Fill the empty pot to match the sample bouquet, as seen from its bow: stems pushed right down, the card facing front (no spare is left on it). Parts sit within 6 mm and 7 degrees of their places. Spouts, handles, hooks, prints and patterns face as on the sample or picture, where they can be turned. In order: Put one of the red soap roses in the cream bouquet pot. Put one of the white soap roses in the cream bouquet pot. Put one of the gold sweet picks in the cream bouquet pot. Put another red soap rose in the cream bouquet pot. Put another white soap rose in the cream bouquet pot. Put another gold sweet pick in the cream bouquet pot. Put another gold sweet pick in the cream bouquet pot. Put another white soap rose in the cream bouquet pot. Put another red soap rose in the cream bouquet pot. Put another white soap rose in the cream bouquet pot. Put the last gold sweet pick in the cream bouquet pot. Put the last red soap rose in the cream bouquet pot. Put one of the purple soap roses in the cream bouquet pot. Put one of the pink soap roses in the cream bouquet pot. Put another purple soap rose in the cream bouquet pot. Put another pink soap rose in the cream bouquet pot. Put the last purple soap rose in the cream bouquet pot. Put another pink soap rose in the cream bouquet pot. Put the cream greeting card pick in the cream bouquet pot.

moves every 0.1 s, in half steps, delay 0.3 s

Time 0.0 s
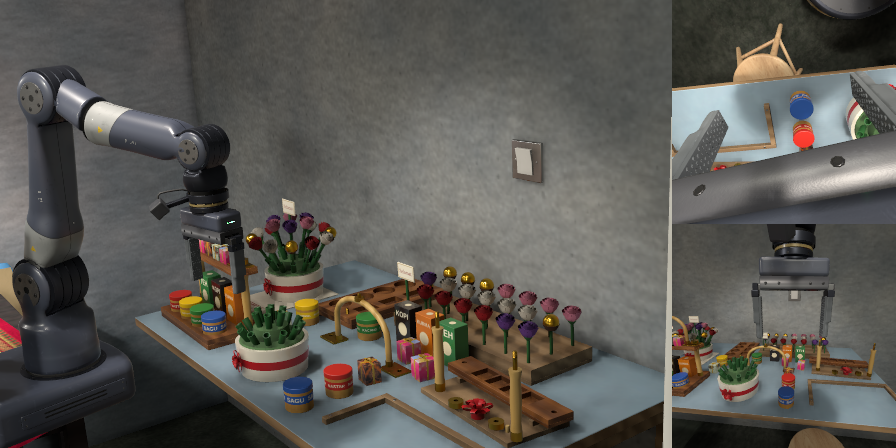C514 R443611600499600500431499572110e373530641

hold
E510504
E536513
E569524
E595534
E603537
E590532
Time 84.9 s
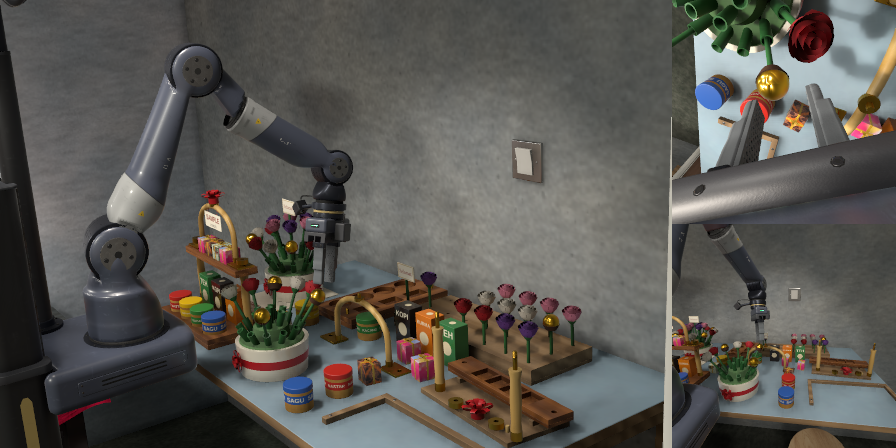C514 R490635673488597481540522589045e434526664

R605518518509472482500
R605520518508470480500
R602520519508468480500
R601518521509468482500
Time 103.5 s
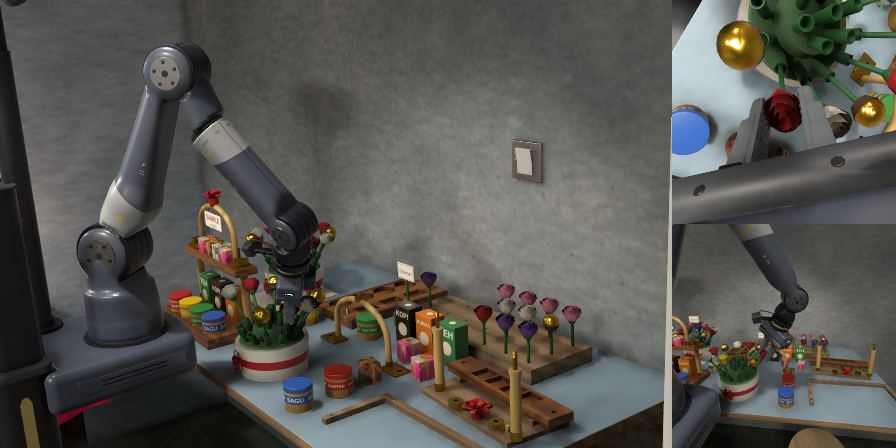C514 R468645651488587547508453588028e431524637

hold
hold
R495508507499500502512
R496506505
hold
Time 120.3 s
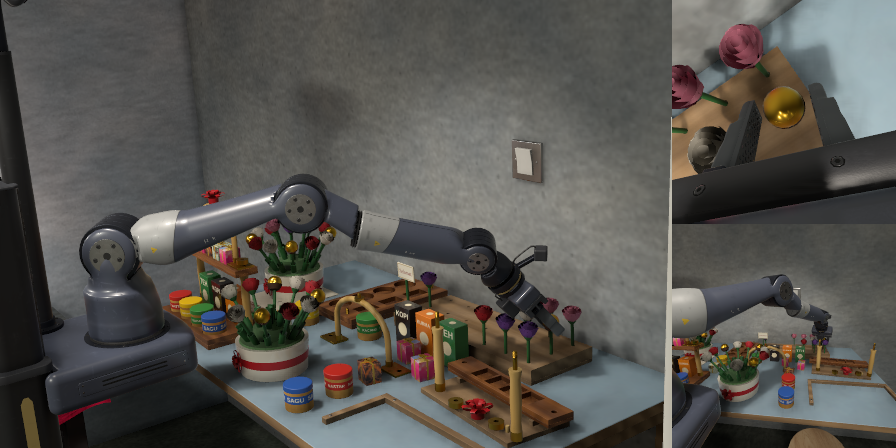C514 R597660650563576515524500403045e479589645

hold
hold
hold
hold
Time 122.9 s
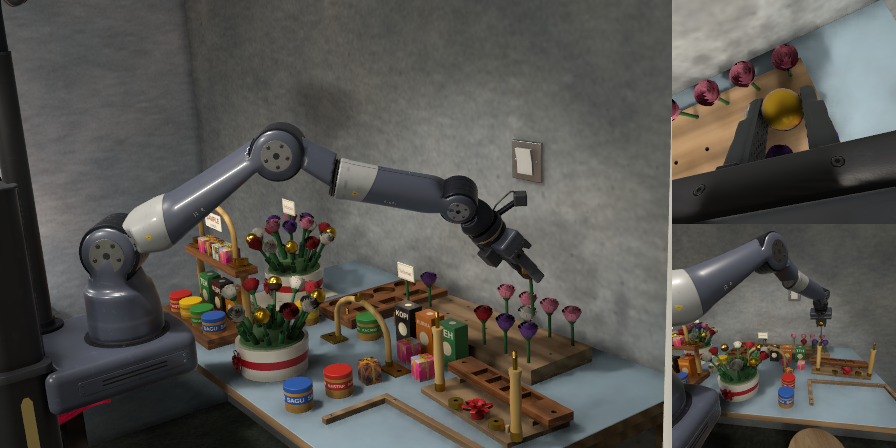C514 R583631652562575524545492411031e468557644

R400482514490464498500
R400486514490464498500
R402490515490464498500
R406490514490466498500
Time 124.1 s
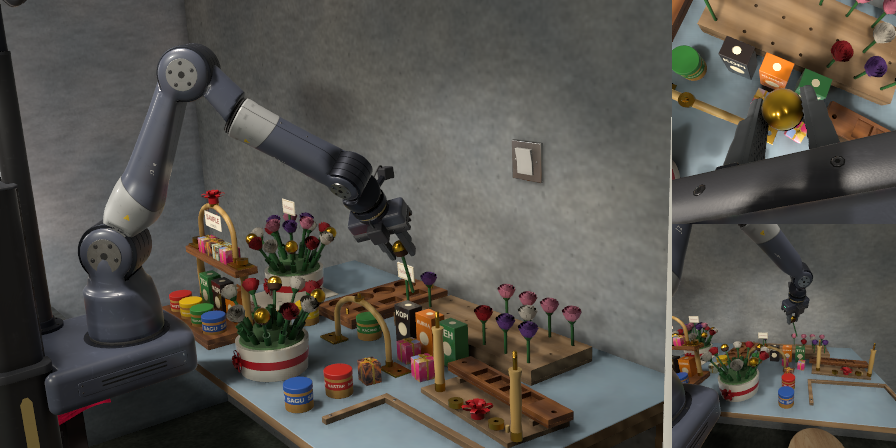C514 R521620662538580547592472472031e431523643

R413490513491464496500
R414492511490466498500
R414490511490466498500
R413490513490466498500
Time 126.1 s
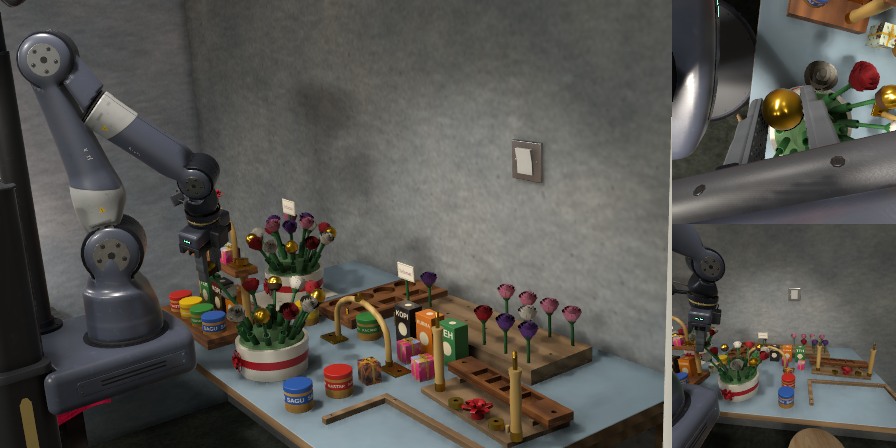C514 R426633674493594533547474584031e377514647

hold
R501498498500500500500
hold
R502500501
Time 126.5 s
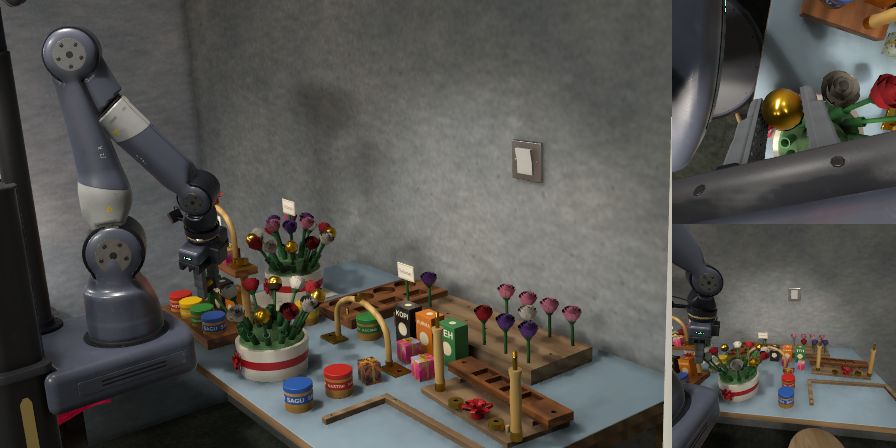C514 R426638675493595532545475586031e383513647

R504504501
R506508502
R506510502
R506508500
R506508500
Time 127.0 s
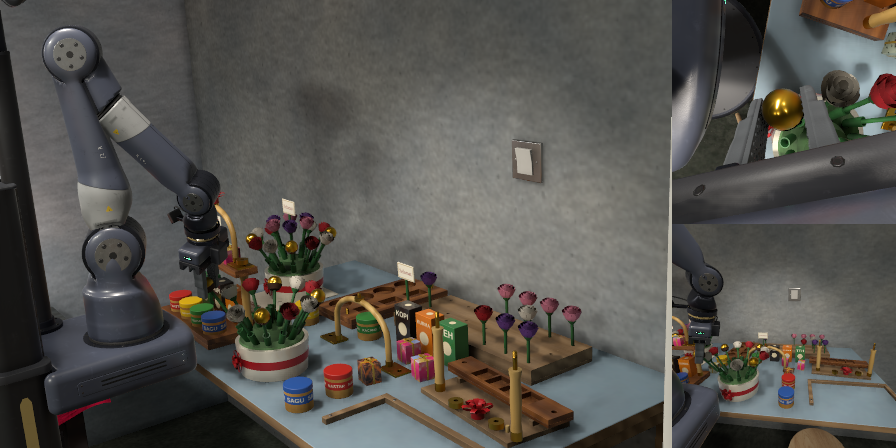C514 R426638675493595532545475586031e383513648

R507510498
R505510498
R505508498497500501500
R507508498
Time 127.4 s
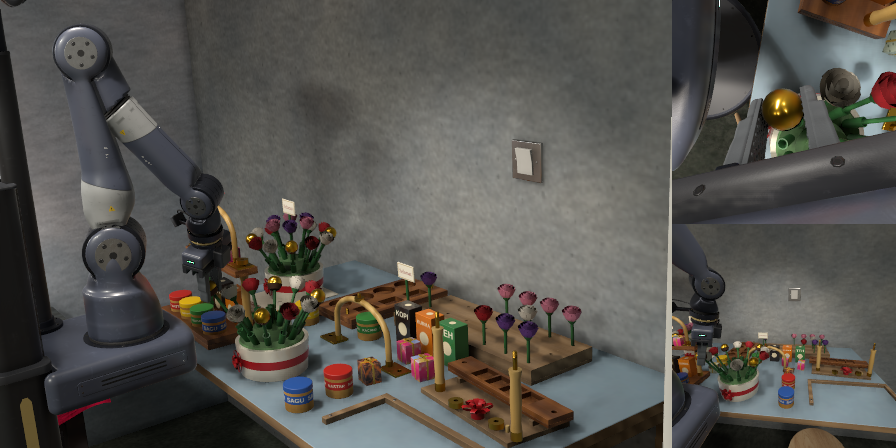C514 R427640675493595532545475586031e388513648

R506510500500500500500
R506510500
R507510498
R509512499
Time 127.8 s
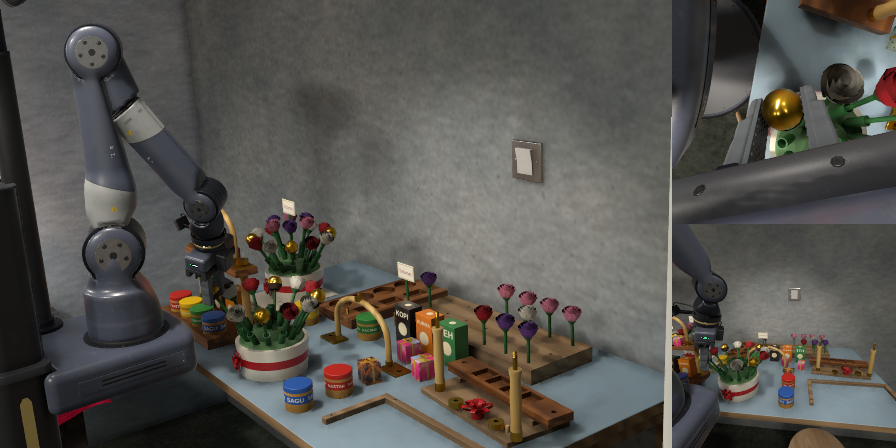C514 R429642675492595531545476586031e393513649

R509512499
R509512499
R509512499
R509512499
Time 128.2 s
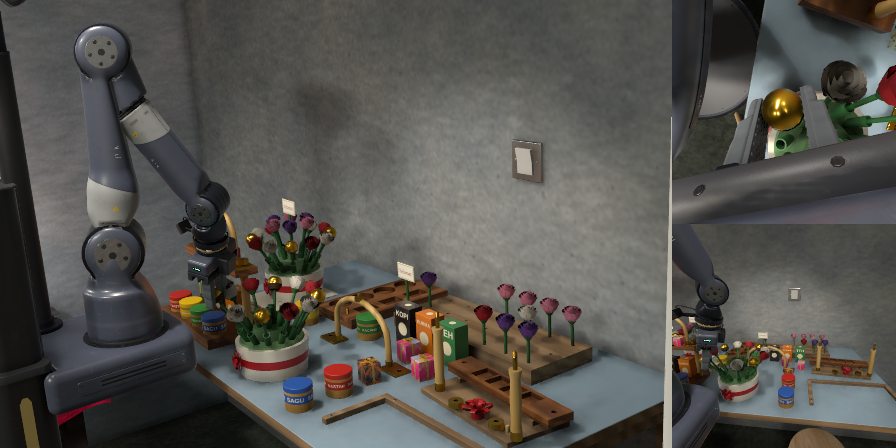C514 R430644675492595531545475586031e398513650

R509512499
R509512499
R507508498
R502500501500500500500
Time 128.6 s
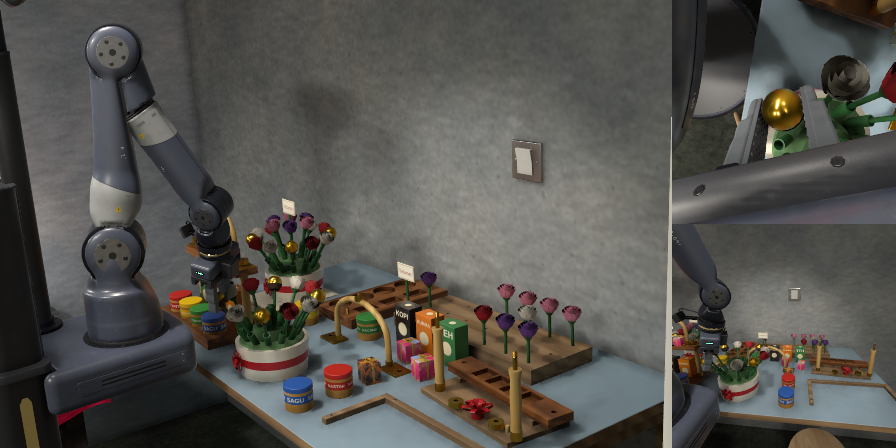C514 R431646675492595531545475586031e403514651

R503498499
hold
hold
R500500500
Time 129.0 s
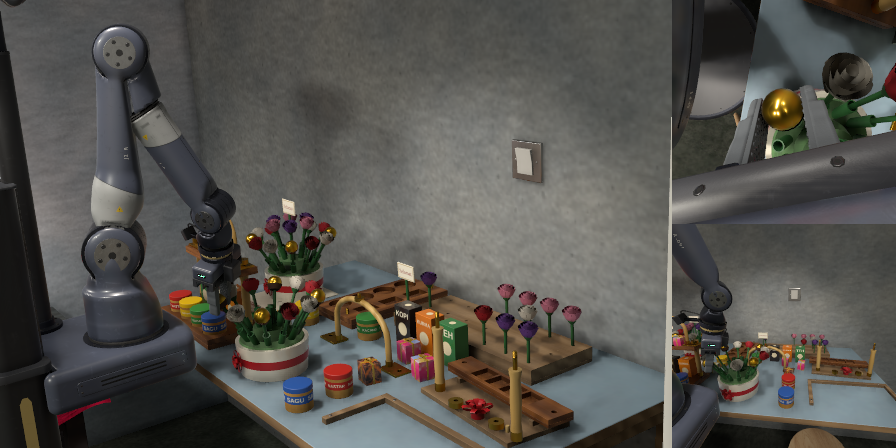C514 R431647675492595531545475586031e404514651

hold
R500500500500500500510
R502500501500500500509
R503498499
R501496498
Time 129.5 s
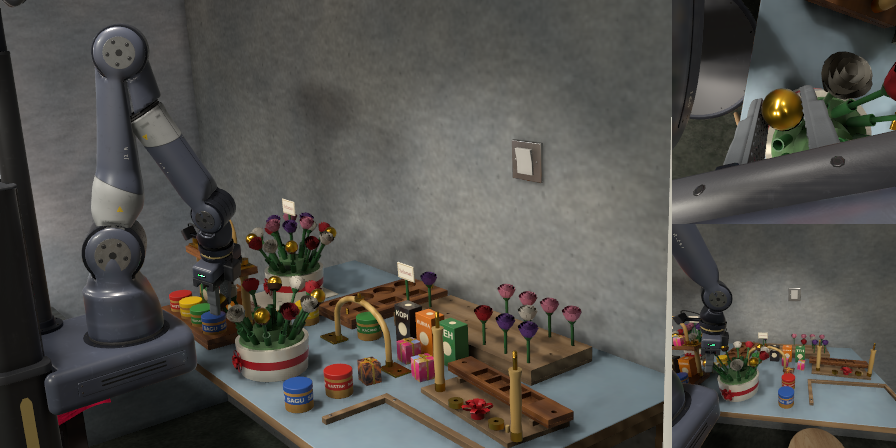C514 R431647675492595531545475586031e403514651

hold
hold
R501496498
R502486494
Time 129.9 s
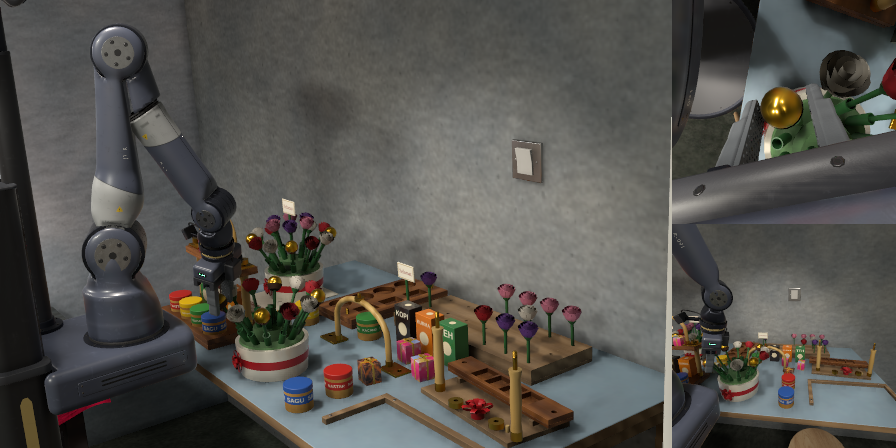C514 R432646675492595531545475586040e403514651

R502474490
R508452484499500497500
R521430478498498495505
R549436479496496494500
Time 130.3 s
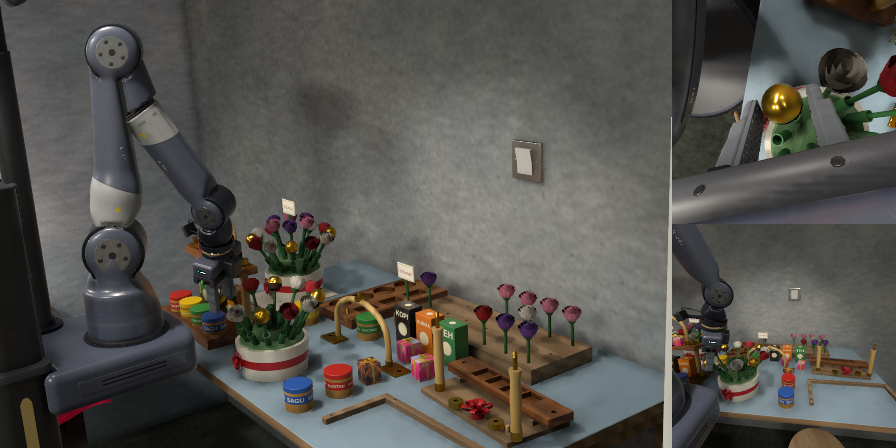C514 R432644674492595531545475586040e401514650

R582460483494496493500
R605482490493494491500
R609498496492492488500
R610504499491492486500
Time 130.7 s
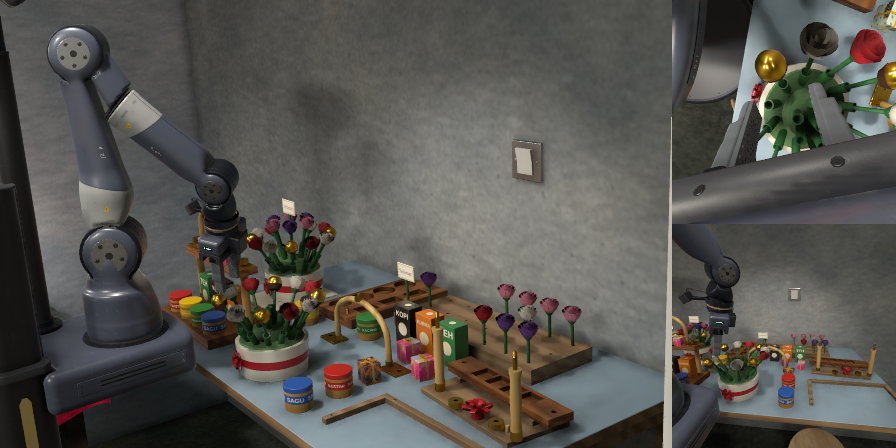C514 R439632669495596529542476587045e386513648

R608506498491492486500
R608506498491492486500
R608506498491492484500
R610506499490490483500
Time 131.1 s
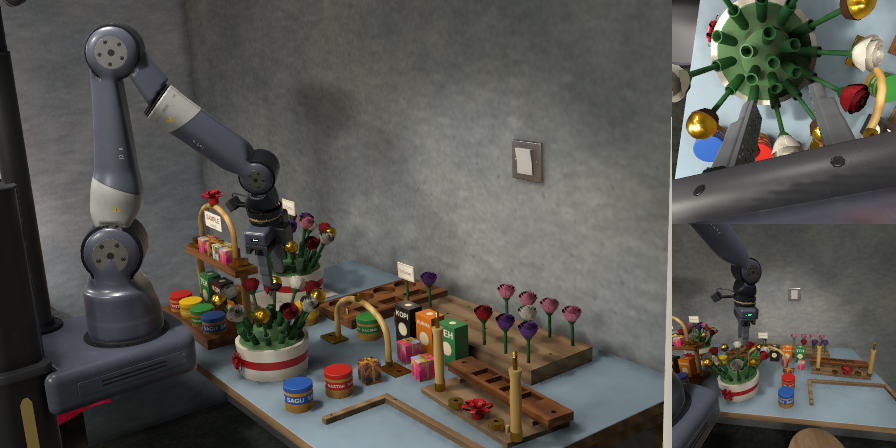C514 R466631668503598522534479592045e406514650

R608506500490490483500
R608504500490492483500
R608504498490490483500
R608504498490490483500
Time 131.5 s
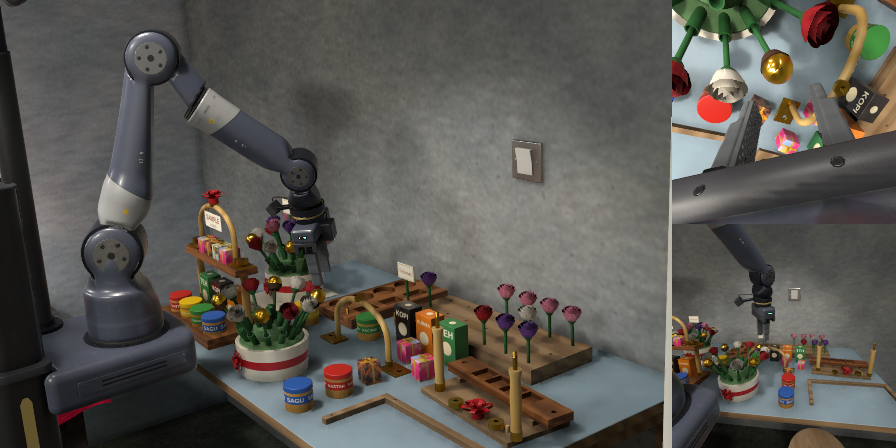C514 R488632668512598515526482595045e417517652

R610504499490490483500
R608504498490492483500
R607504497490492483500
R606506499490492483500
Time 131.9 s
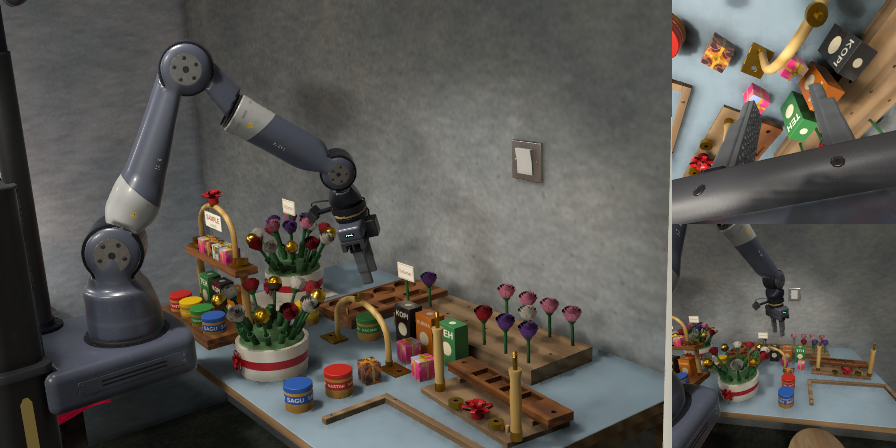C514 R512634667523597509517487598045e431523654

R608512498491492484500
R607520497491492486500
R600530497491492486500
R587540498494494487500
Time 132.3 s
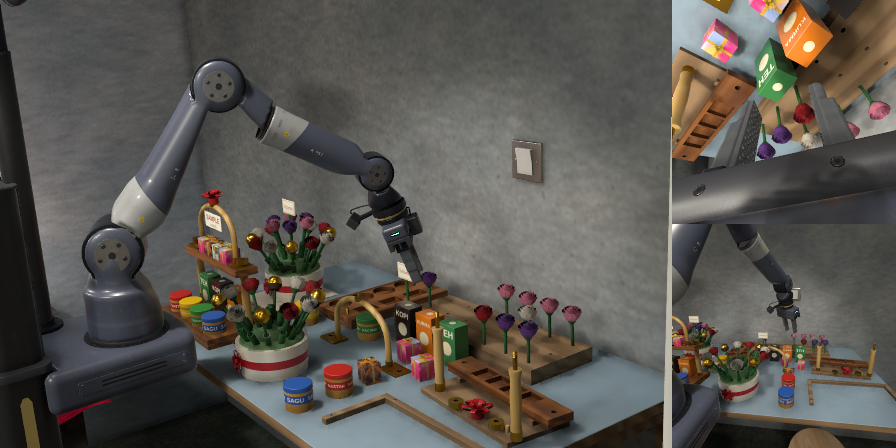C514 R539636667535594503509494599045e448535657

R570548498496496490500
R546544497497496492500
R526532500498498495500
R509514499
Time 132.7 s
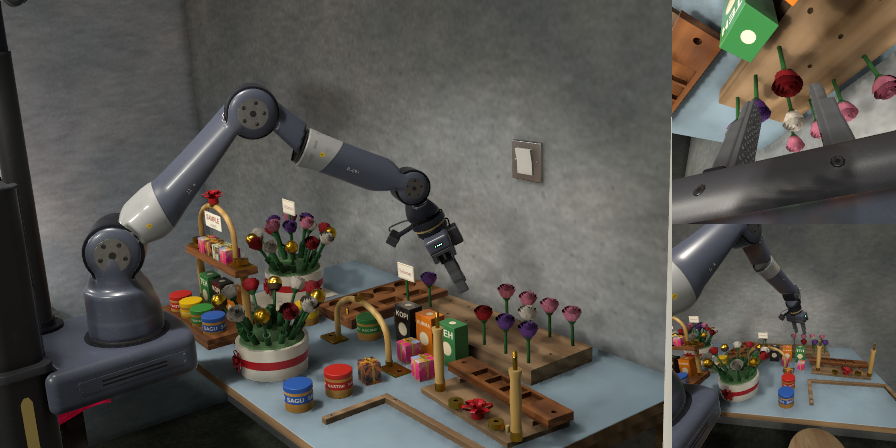C514 R557643667542591500504498600045e459545658

hold
R498498499
hold
hold
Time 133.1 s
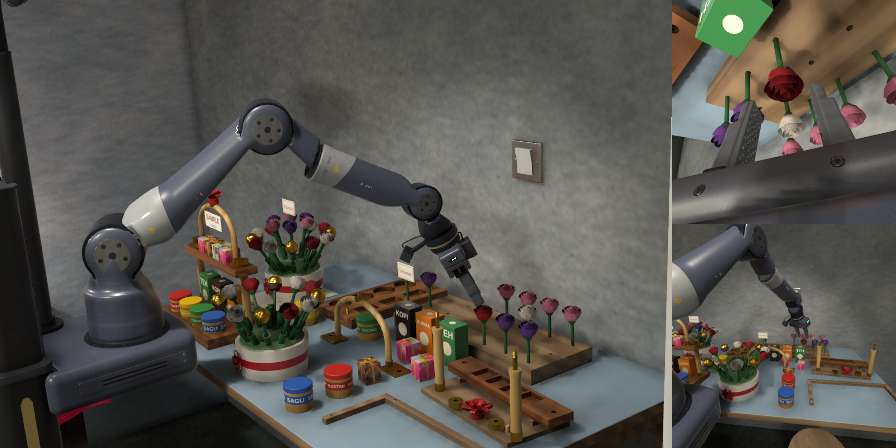C514 R562649666544590499503500600045e464553658

R503510499
R509528499500498500500
R513538499
R516538498
R513528499
R506516500500500500500
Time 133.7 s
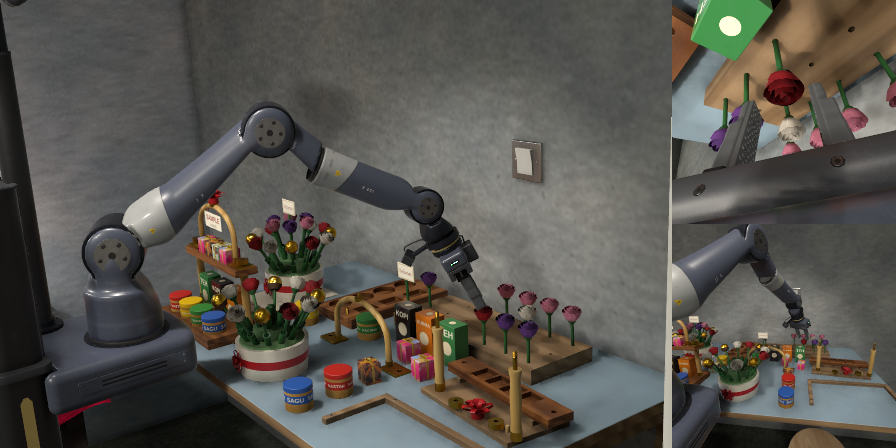C514 R564652666544590499502500600045e466556659

R500506500
hold
R498498499
R500498500500500500479
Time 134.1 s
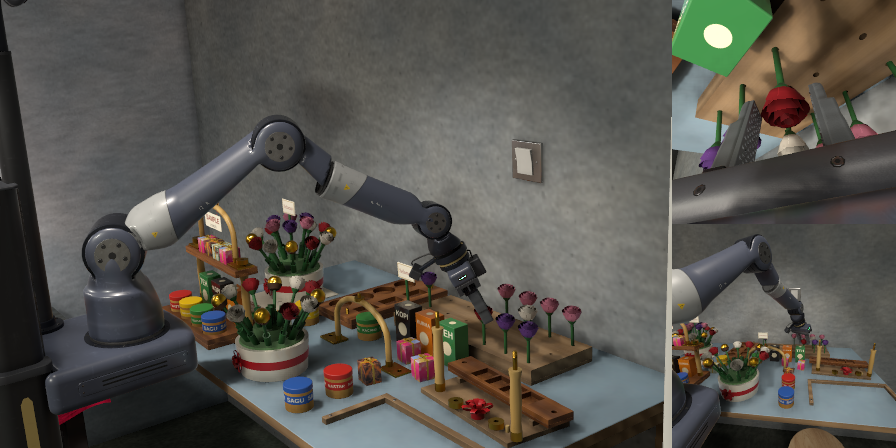C514 R567659666544590499502500600045e470562659

hold
hold
hold
hold
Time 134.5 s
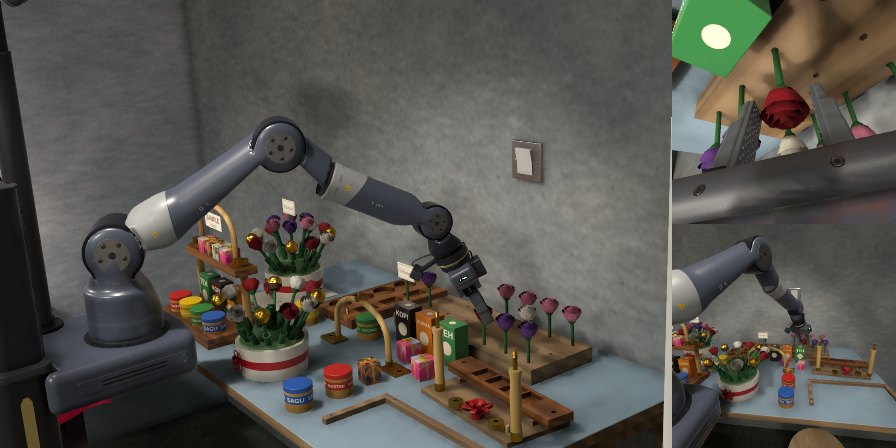C514 R567659666544590499502500600037e470562659

hold
hold
hold
R498482499500500500494
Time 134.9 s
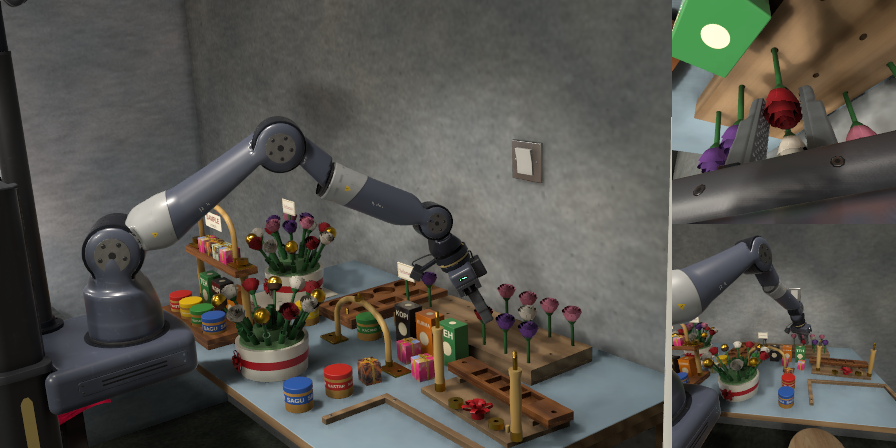C514 R567659666544590499502500600028e470562659

R498462499500502500500
R496434499502506501500
R494412500504512501500
R490398498506522502500
R482402497507532503500
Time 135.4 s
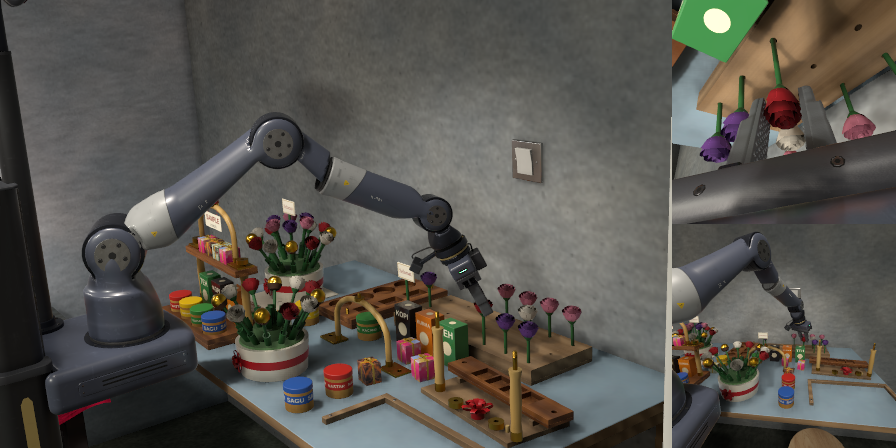C514 R567651666543590499504500600028e468558659

R471410497509536504500
R463418496510536502500
R455430495509534504500
R450440495511534504500
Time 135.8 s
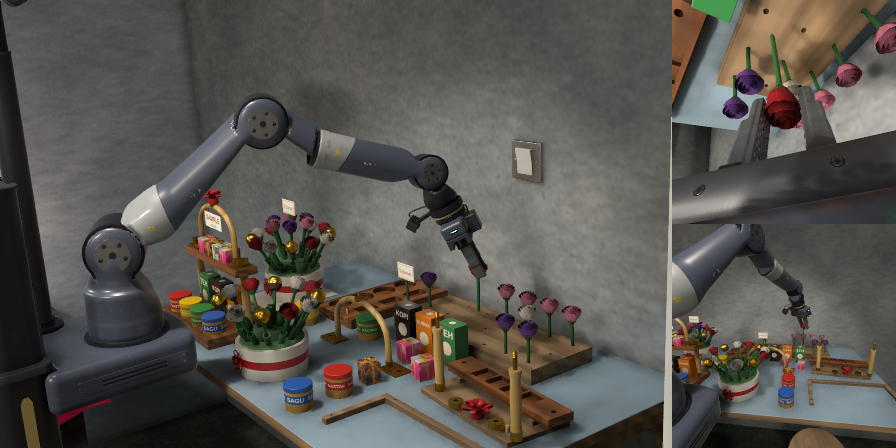C514 R564633666542591495522495597028e463550659

R444448495511536504500
R439456495509536504500
R437464496509534504500
R435472496509534504500
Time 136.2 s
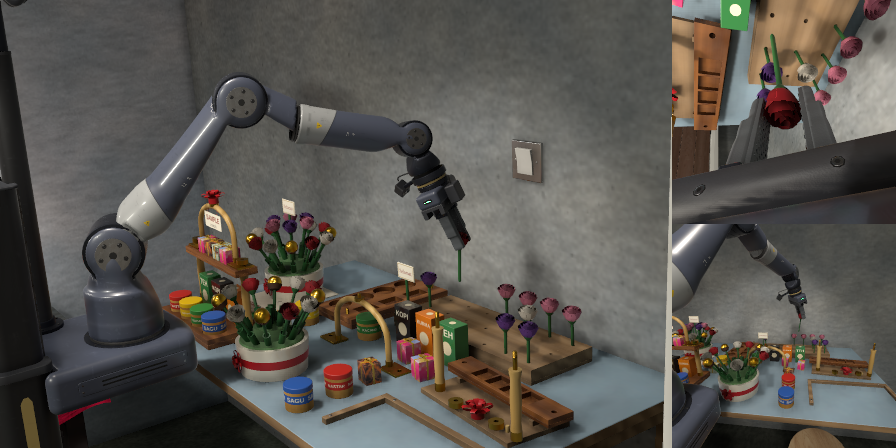C514 R552617665537592491551488585028e451538658

R434478493511536504500
R434482493511536504500
R436486494509534506500
R435488496509534506500
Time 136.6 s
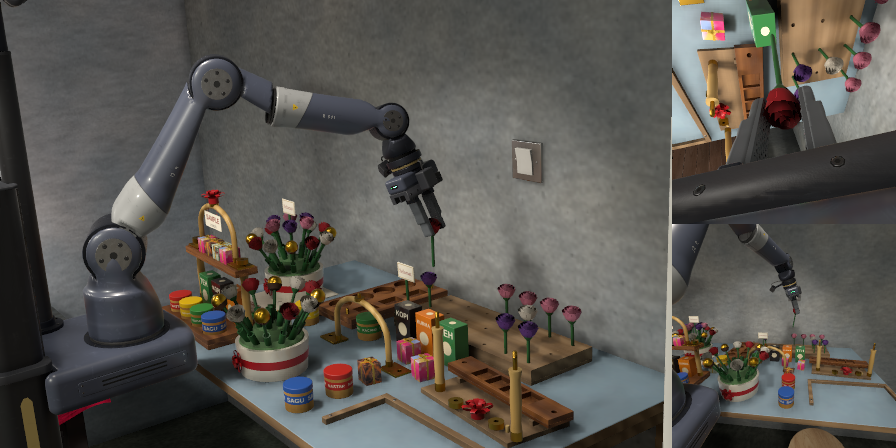C514 R538610664532594489572484568028e441529658

R435492496509536504500
R435494496511536504500
R435498496511536504500
R435500496509536504500
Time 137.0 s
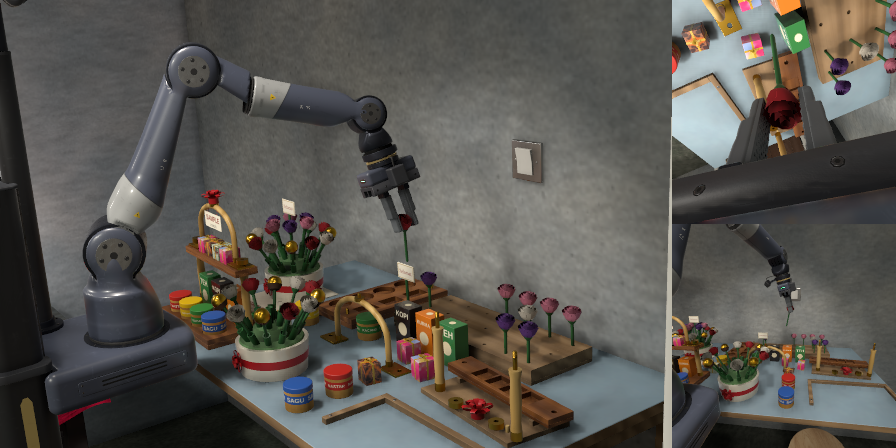C514 R526608663527596488586482548028e434525657

R435502496509534504500
R437502496509534504500
R438504495509536504500
R438504495511536504500
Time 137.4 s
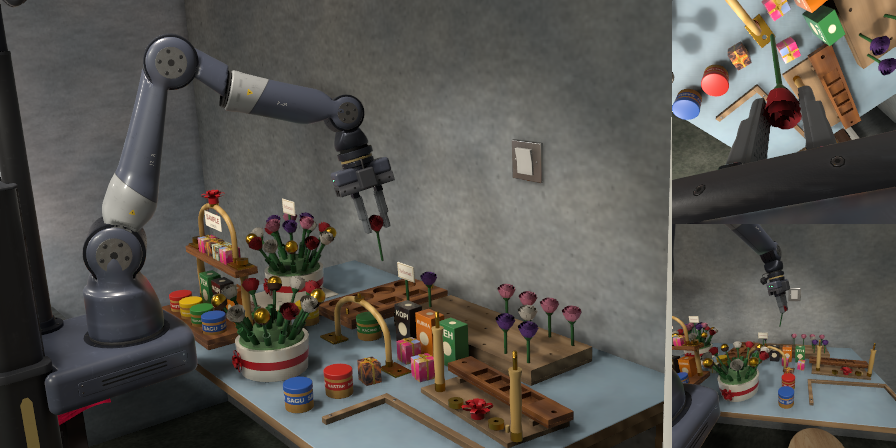C514 R512608663521597488596482521028e424520655

R437506496511536504500
R437506496509534504500
R437506496509534504500
R437506496511534504500
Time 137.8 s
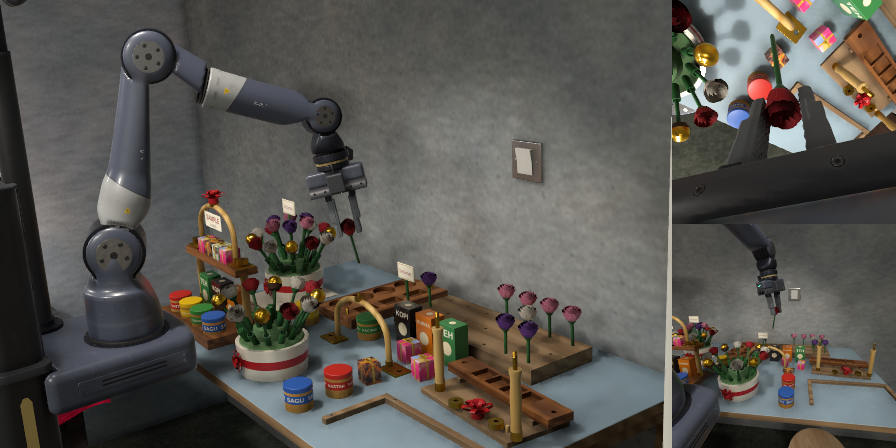C514 R498609662516598491598484493028e415517654

R437506496511534504500
R435506496509536504500
R433506495509536504500
R434506498509534506500
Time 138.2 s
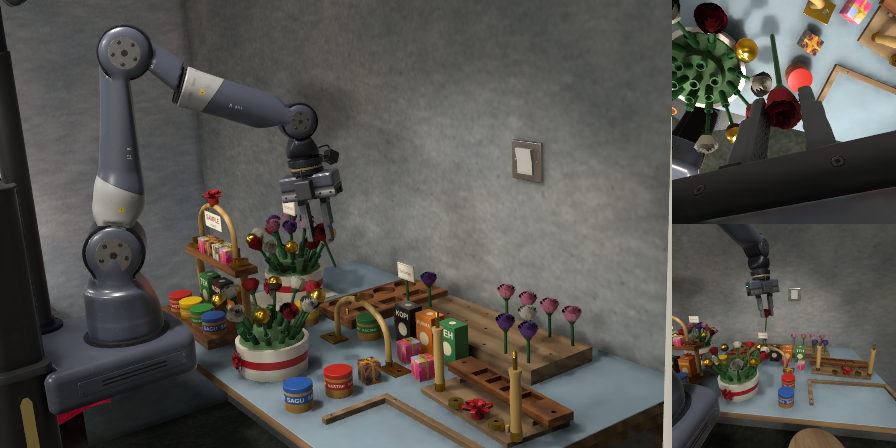C514 R484611662511599495593488467028e405514652

R432508497510534506500
R431508496511536504500
R431510496509536504500
R429514495509534504500
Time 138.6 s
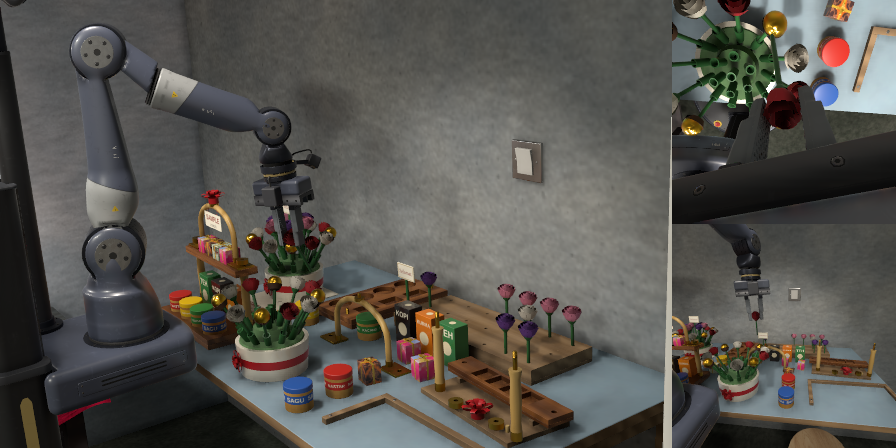C514 R470612661508600499581493442028e394513650

R429520495509534504500
R426526496509536504500
R428538497509536504500
R431550496509534504500
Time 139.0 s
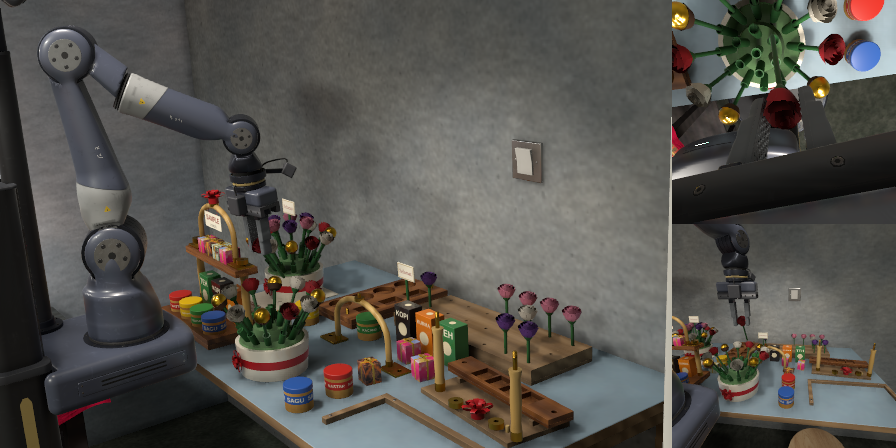C514 R454615660506600505562500422028e381513647

R446560496509530504500
R462566498509528504500
R481552499505520504500
R494532500502510501500
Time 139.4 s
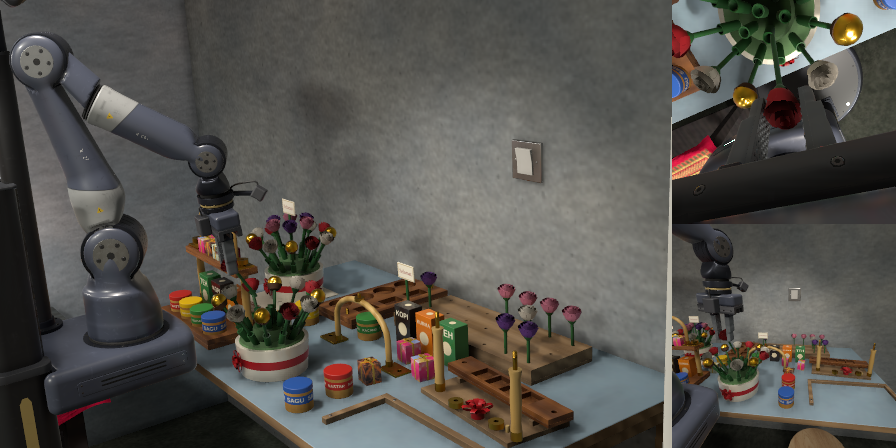C514 R438625660506599511540508408028e369515646

R500516500502504501500
hold
R501500498500500500500
hold
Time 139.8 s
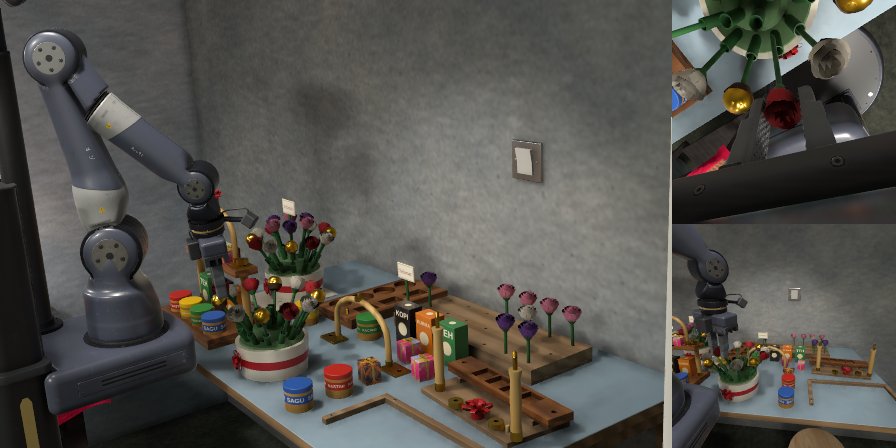C514 R434635660506599514527512405028e376514648

R498500499
R490504498
R481510494
R476516495
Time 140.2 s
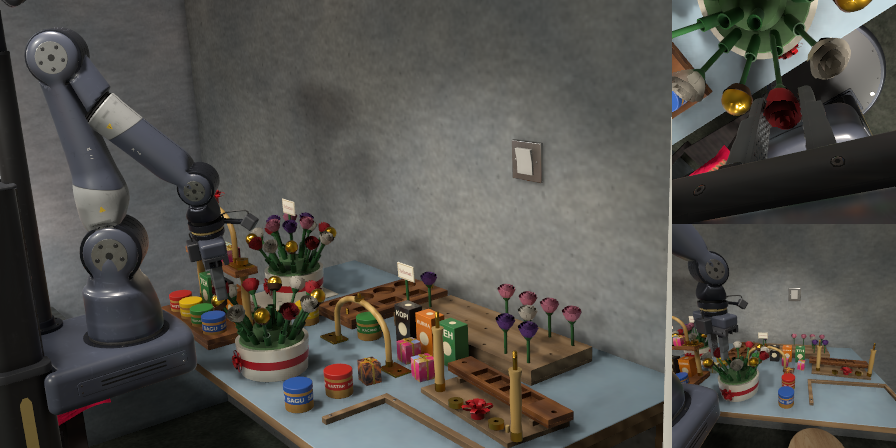C514 R434635660506599514527512404028e376514648

R480518496
R492518499
R503518503
R512520507
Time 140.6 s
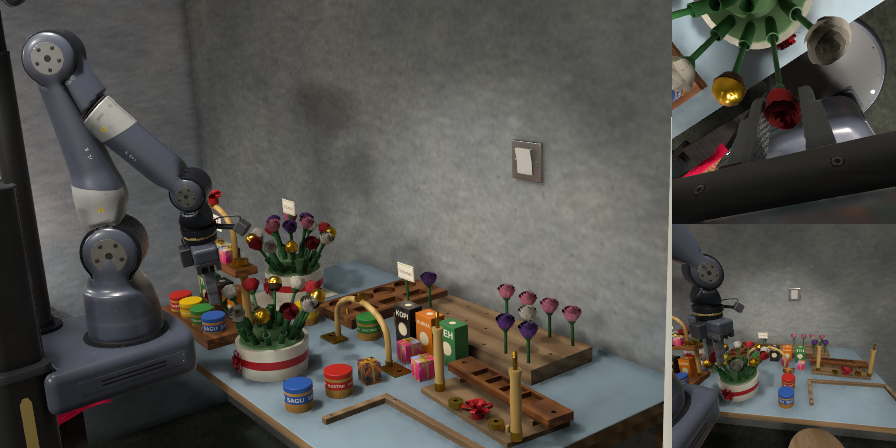C514 R430638659506599514527512405028e374514648

R515522506
R515524506
R515524506
R514522503
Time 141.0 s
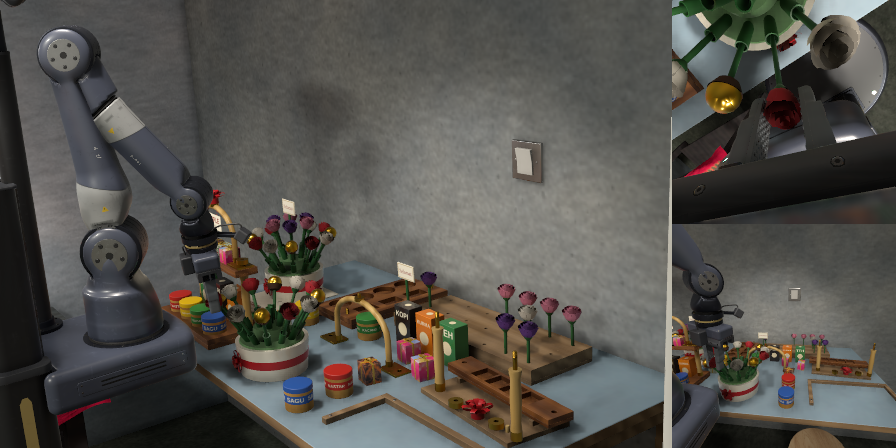C514 R431642660505599514527512405028e381513648

R512516503
R508510501
hold
hold
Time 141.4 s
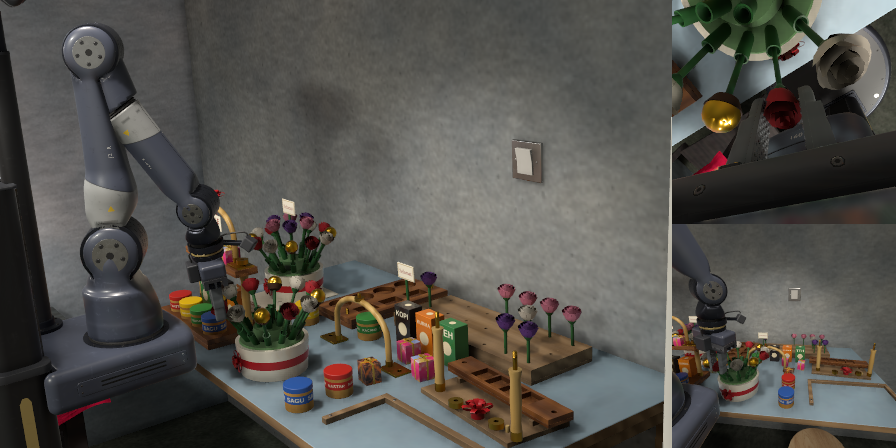C514 R433646661505599515527513405028e392513649

R507506503498500499512
R507504503
hold
R503498499
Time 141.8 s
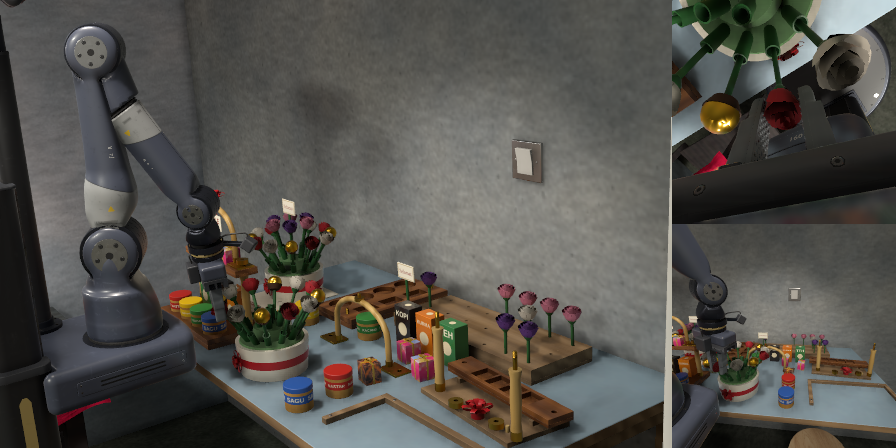C514 R433646661505599514527512405028e393513649

hold
R501494498
R499482497
R500468496
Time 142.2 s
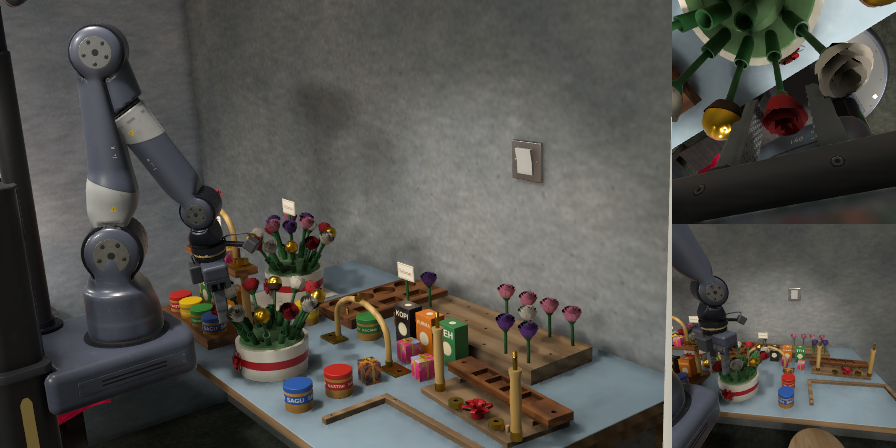C514 R434647661505599514527512404040e394513649

R508446490501500498500
R524432484501500496505
R555450481501498496500
R588476479500496496500
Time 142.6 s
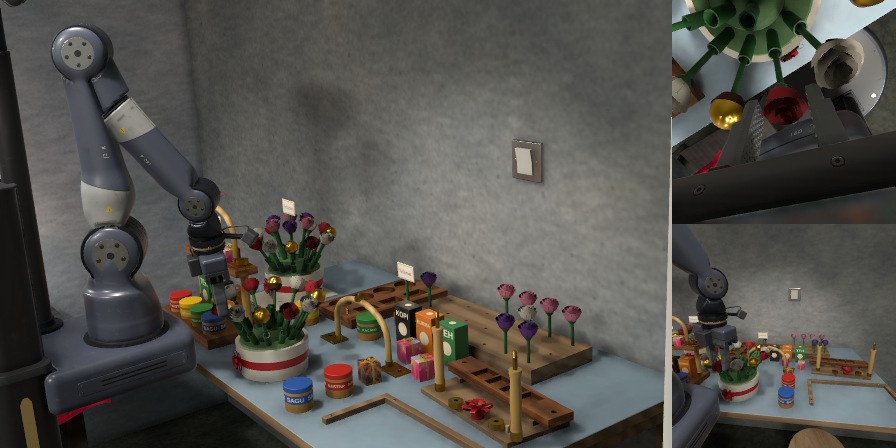C514 R434641660505599514527512404040e387513648

R607492480500496494500
R605496479501498492500
R605498479501498492500
R603498479502496490500
